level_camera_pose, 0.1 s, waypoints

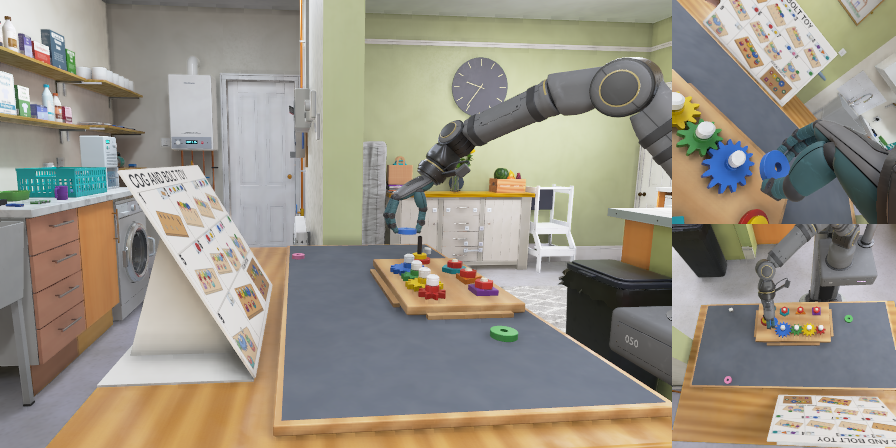R 151 145 948, 0 100 0, -100 0 -5, 34, tips 13 15 105, 18 62 105, 3 61 105. Base. Camera 265, 0 14 99, 100 -1 0
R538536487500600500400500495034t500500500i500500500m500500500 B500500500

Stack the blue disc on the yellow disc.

R547537498500600500400500492020t501512498i500492499m500496499 B501501500
